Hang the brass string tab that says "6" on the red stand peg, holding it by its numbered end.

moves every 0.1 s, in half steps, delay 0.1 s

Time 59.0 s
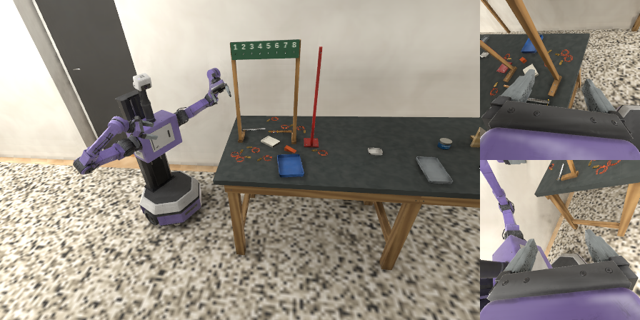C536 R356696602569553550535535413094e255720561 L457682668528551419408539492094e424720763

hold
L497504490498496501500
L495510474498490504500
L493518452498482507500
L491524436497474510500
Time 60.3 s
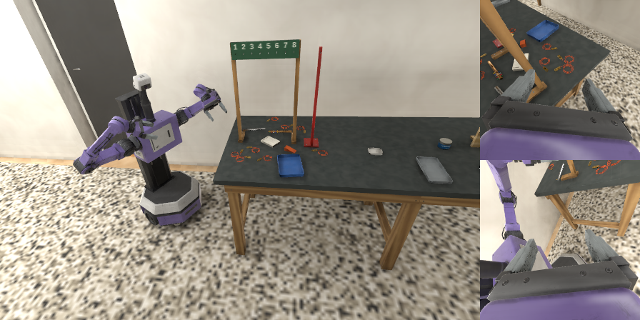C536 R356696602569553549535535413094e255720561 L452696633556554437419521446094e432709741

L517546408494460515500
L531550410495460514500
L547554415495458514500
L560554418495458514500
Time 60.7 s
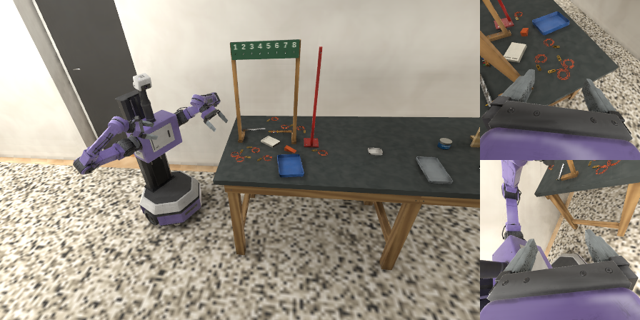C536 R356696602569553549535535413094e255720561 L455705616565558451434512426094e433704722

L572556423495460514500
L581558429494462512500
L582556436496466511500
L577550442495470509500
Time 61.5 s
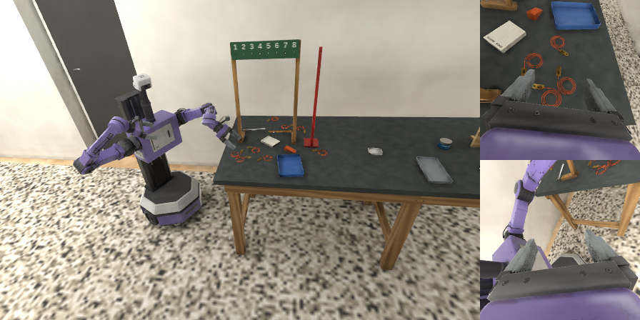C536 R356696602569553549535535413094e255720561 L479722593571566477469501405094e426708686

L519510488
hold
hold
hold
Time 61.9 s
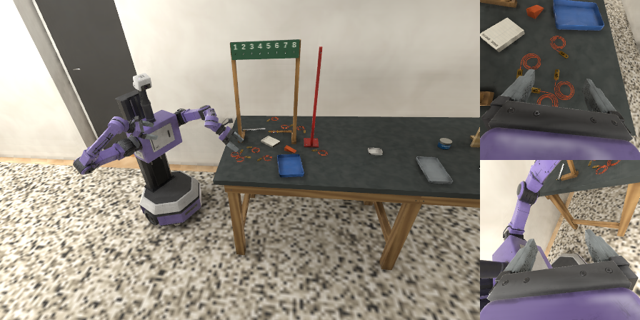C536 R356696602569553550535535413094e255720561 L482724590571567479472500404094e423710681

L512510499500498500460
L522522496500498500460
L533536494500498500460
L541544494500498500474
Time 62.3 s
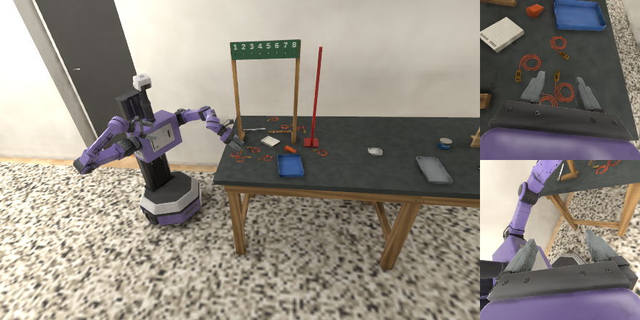C536 R356696602569553550535535413094e255720561 L484727590571567480473500404048e423711679

L542548492
L537550492499498498500
L528544493
L518536496
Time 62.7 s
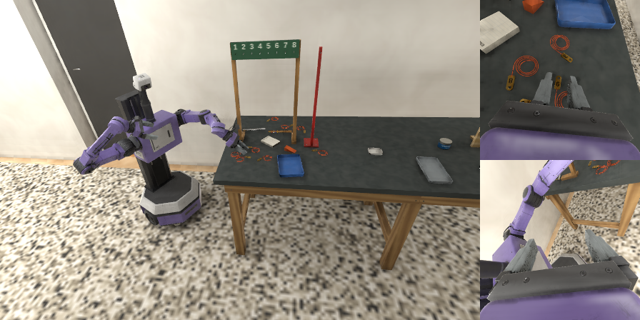C536 R356696602569553549535535413094e255720561 L491735589572567481474500403032e422716676

L512526499
L507518499
L504512499
hold
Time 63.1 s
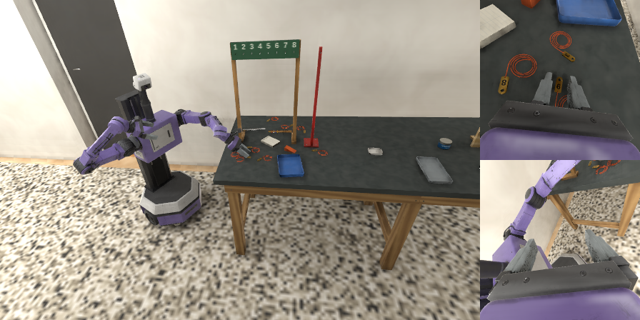C536 R356696602569553550535535413094e255720561 L494741588572567481474500403032e422719675

hold
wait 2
L500502503
L500506503
L498508501
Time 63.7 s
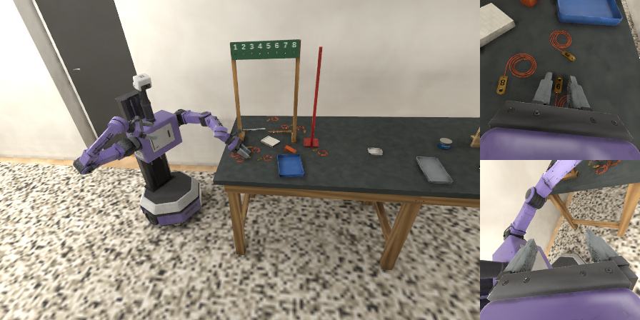C536 R356696602569553550535535413094e255720561 L494741588572567480474500403032e423719676

L498508501
L498506501
L500506500
L500506500
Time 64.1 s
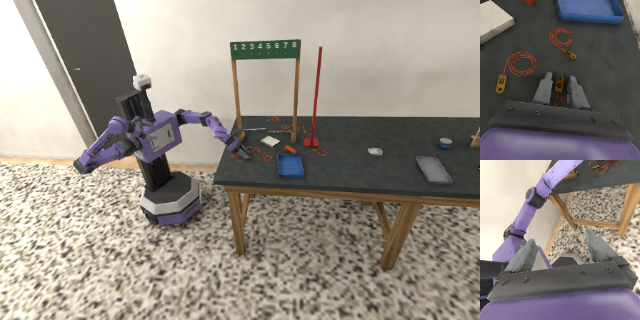C536 R356696602569553550535535413094e255720561 L493742588572567480474500403032e423720676

L500506500
L500508500
L500500500
hold
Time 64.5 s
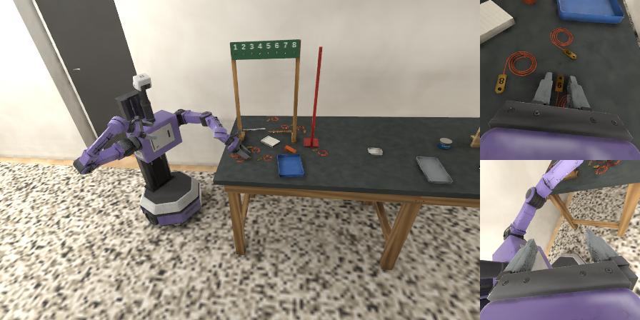C536 R356696602569553550535535413094e255720561 L493742588572566480474500403031e423720676

hold
hold
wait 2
L500500500500500500468
hold
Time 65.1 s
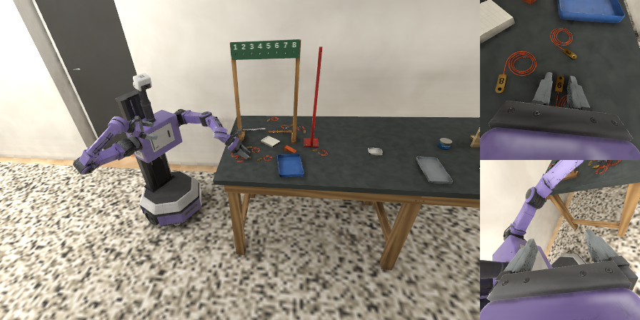C536 R356696602569553550535535413094e255720561 L493742588572567481474500403032e423720676

hold
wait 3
R500498500
R500490500e500490500 L500492500e499490498
R500476500e500476500 L500476500e499476498
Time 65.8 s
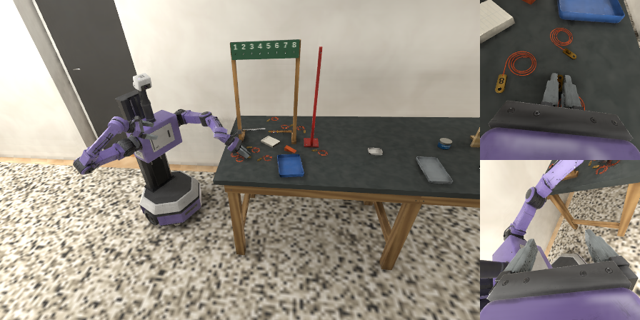C536 R356696602569553550535535413094e255720561 L493742588572567481474500403013e423720676

R500460500e500462500 L500458500e499462498
R498446501e503450500 L498444501e498452497
R500448503e504452499 L500448500e498452497
R501452502e502454499 L500452500e499454498
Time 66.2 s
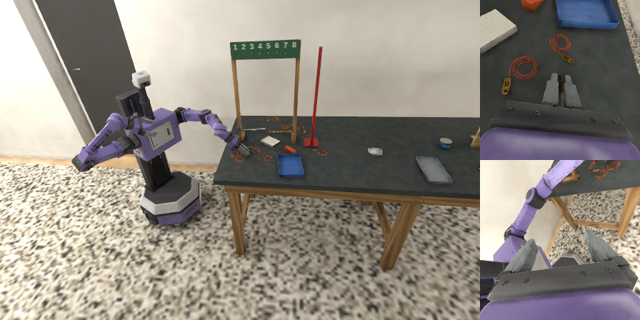C536 R356689602569553550535535413094e255714561 L493736588572567481474500403013e423714676

R500456500e500454500 L500456500e499456498
R500456500e500456500 L500456500e500458500
R498454501e500456500 L500454500e499456498
R500458500e500458500 L500458500e500456500
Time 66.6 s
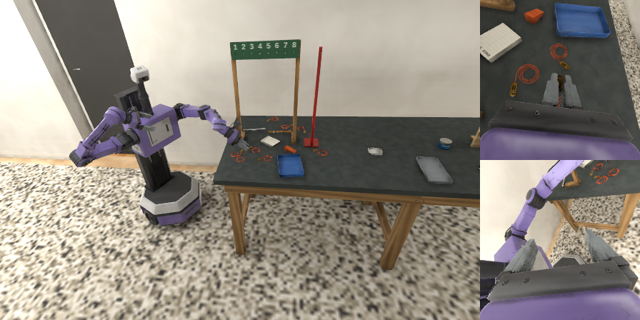C536 R356681602569553550535535413094e255706561 L493727588572567481474500403013e423705676

R500458500e500458500 L500458500e500456500
R500458500e500458500 L500458500e500458500
R500458500e500458500 L500458500e500458500
R500460500e500458500 L500460500e500458500
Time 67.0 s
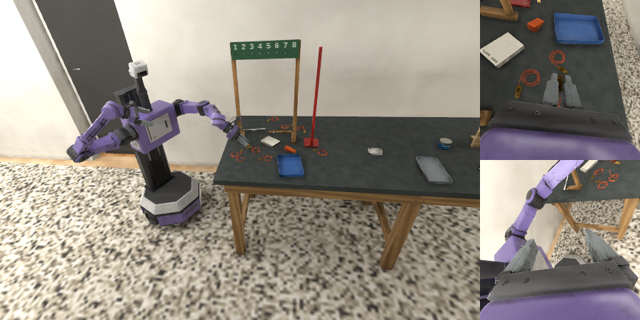C536 R356673602569553550535535413094e256698561 L493719588572567481474500403013e422697675

R500460500e500458500 L500460500e501458502
R500462500e497460500 L500462500e504460502
R500472500e496466501 L500472503e505466503
Le505478503
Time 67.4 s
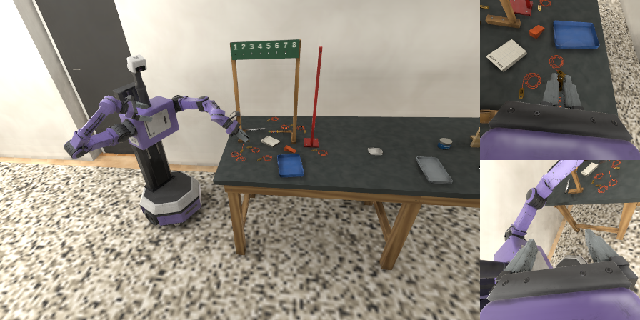C536 R356665602569553550535535413094e255690561 L493712588572567481474500403013e423690676

L500496500
R500498500
hold
hold
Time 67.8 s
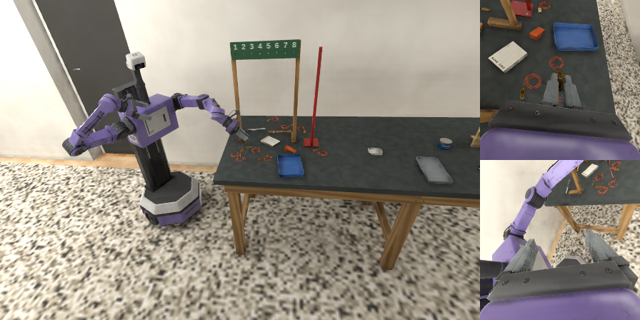C536 R356664602569553550535535413094e255688562 L493710588572567481474500403013e423687676

hold
L500490500494500499500
L500480497486500498500
L500466497478500497500
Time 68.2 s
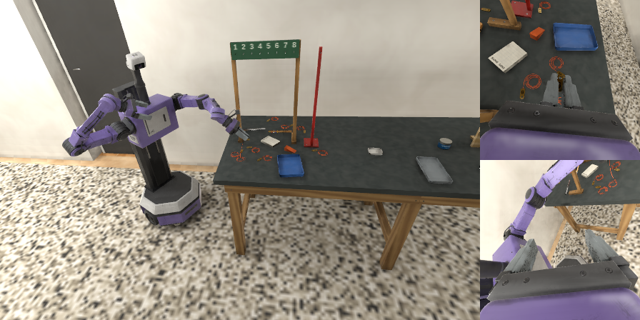C536 R356664602569553550535535413094e255688562 L493710588572566480474499403013e423687676

L500458497472502497500
L502450496465500494500
L501446494461500495500
L501444494458498495500
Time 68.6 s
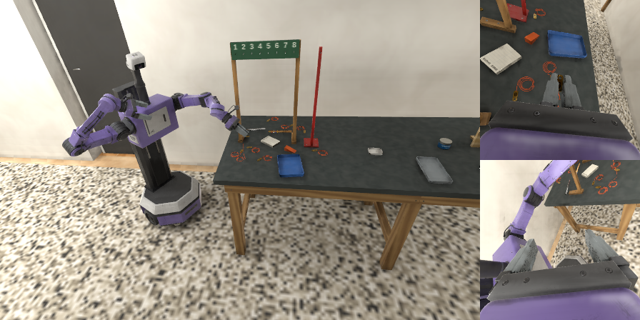C536 R356663602569553550535535413094e255688562 L494703588573560469474484405013e428686683

L502442496458498495500
L502438496459496494500
L502430496461496492500
L502412496466494486500e503494508
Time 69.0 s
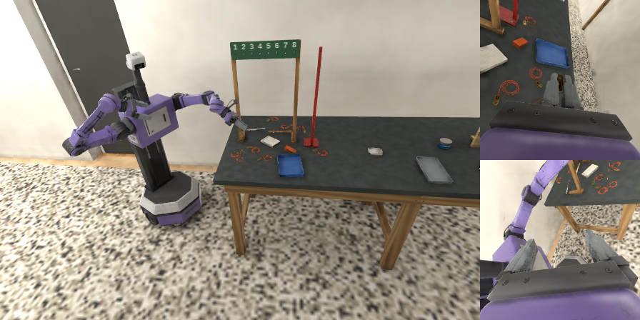C536 R356663602569553550535535413094e255688562 L494691586576546455474457413013e432686690

L504394499474490480500e493482495
L503380500482488474500
L504372502487486470500
L501368502487486467500
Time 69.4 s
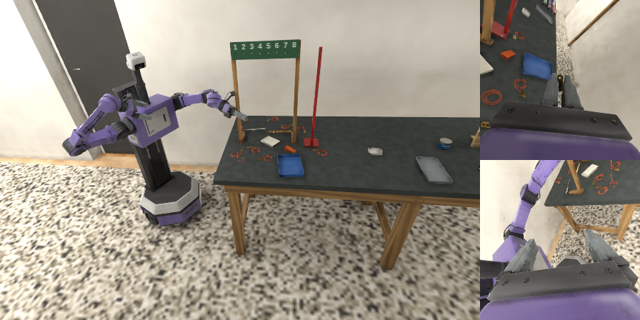C536 R356663602569553550535535413094e255688562 L495674586583531453474448419013e431683690

L501368502487486467500
L496372501490486465500
L491378502496486462500
L484390500502488460500
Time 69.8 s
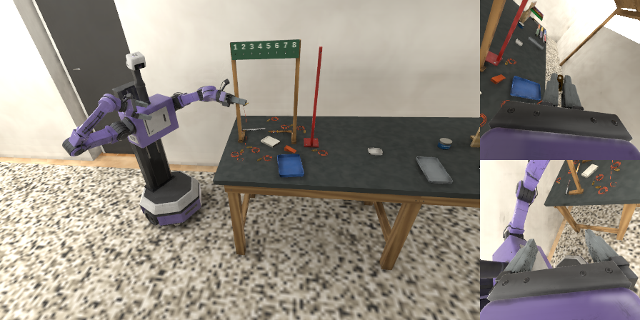C536 R356663602569553550535535413094e255688562 L495650586591510459470447421013e425675685

L480404498508490461500
L478416497512492460500
L473424495512492460500
L471430495512494460500
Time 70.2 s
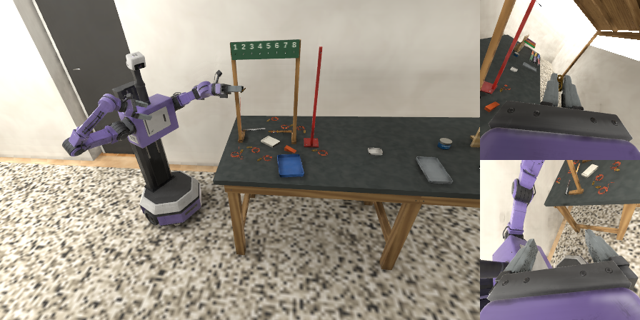C536 R356663602569553550535535413094e255688562 L491631586593488465464458417013e419670680

L465434492511496459500
L463442491511498459500
L459448489509498460500
L454450490509498460500
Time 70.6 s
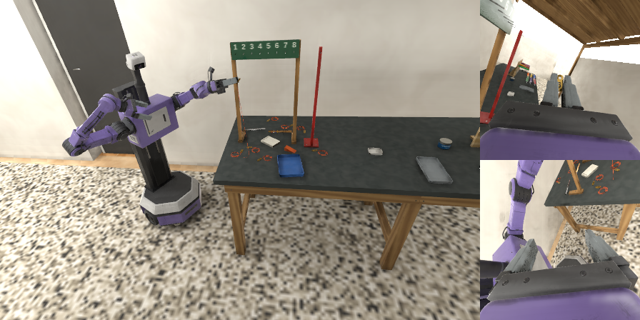C536 R356663602569553550535535413094e255688562 L485619585588467466458475413013e416668679

L450454488508500458500
L447456488505502458500
L447458488504504459500e504500505
L449458489499504463500
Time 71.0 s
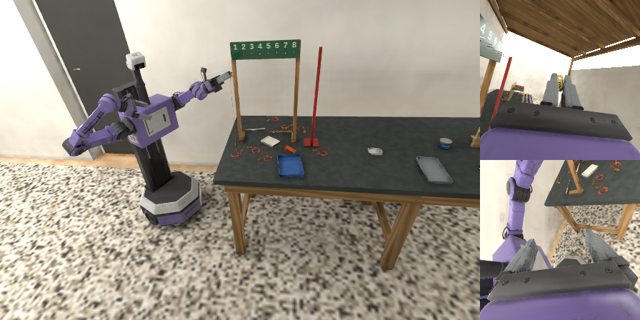C536 R356663602569553550535535413094e255688562 L476610583577447465453491412013e416666680

L451462490494504467500
L457468491492504473500
L467476493492504481500
L476482496495502487500
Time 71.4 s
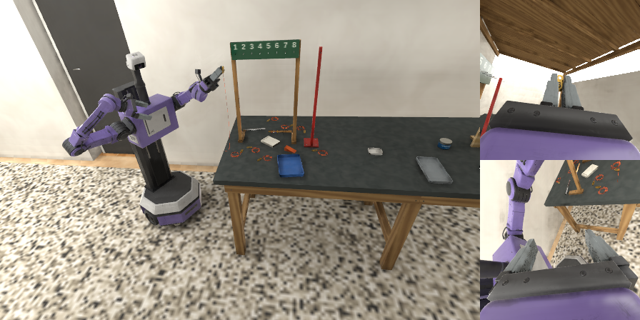C536 R356663602569553550535535413094e255688562 L468603581563431464450499413013e415666679

L484488500494502489500
L492492499
hold
hold
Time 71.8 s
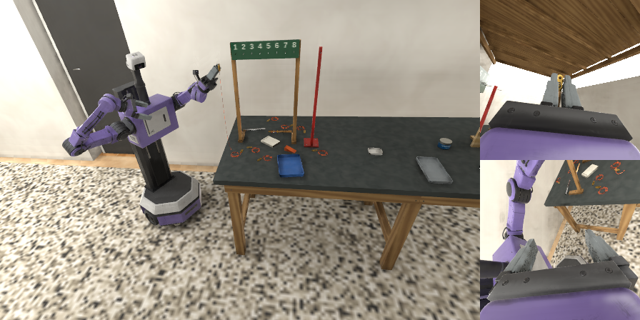C536 R356663602569553550535535413094e255688562 L464601580558426466449500414013e413666677

hold
hold
hold
hold
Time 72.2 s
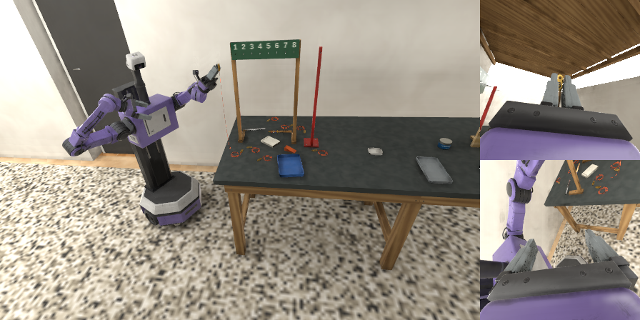C536 R356663602569553550535535413094e255688562 L464601580558426466449500414013e413666677

hold
hold
hold
hold
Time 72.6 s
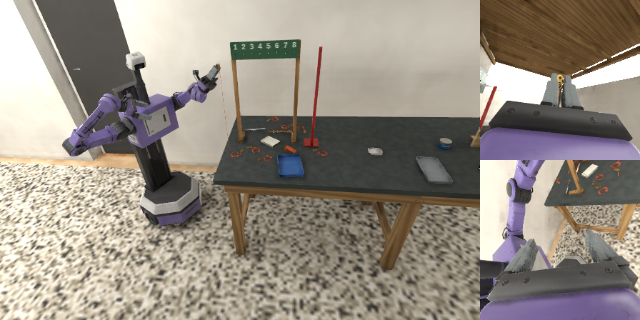C536 R356663602569553550535535413094e255688562 L464601580558426466449500414013e413666677

hold
hold
hold
hold
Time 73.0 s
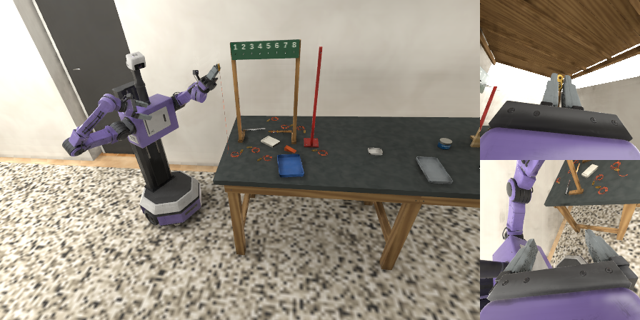C536 R356663602569553550535535413094e255688562 L464601580558426466449500414013e413666677

hold
hold
hold
hold
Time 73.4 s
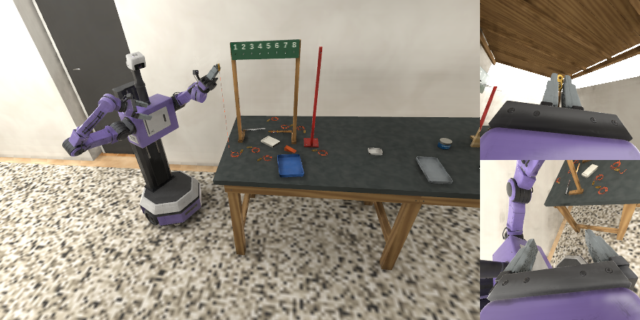C536 R356663602569553550535535413094e255688562 L464601580558426466449500414013e413666677

hold
hold
hold
hold
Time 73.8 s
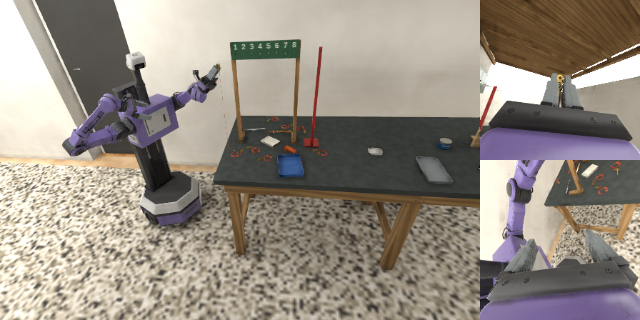C536 R356663602569553550535535413094e255688562 L464601580558426466449500414013e413666677

hold
hold
hold
B501500499
B505500494
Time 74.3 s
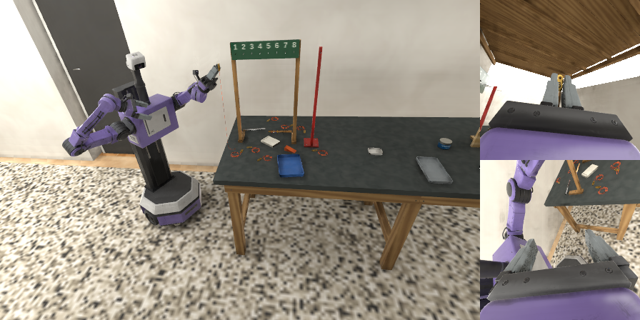C536 R356663602569553550535535413094e255688562 L464601580558426466449500414013e413666677

L500500500 B512500485
B519500475
L502504493 B527499466
L501502494 B534499457
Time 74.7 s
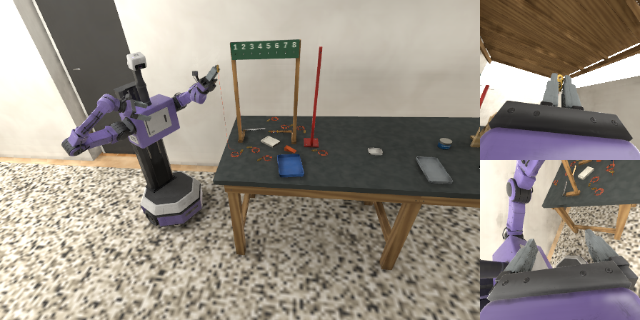C536 R356663598571553547532535412094e254688561 L463600572556426464446500416013e417666670

B541498450
L499502496 B546498443
R499500498 B552497436
B556496430
